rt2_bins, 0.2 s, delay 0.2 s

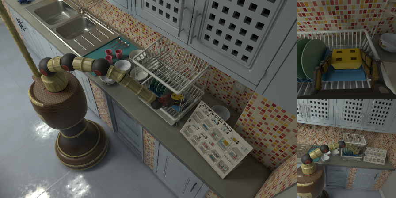R 624 -704 119, 85 0 -53, 0 -100 0, 91. Base. Camera -260 -1282 1424, 43 44 -79, 71 -70 0

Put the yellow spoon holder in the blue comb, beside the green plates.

0 126 128 126 128 127 128 100 128 128 128
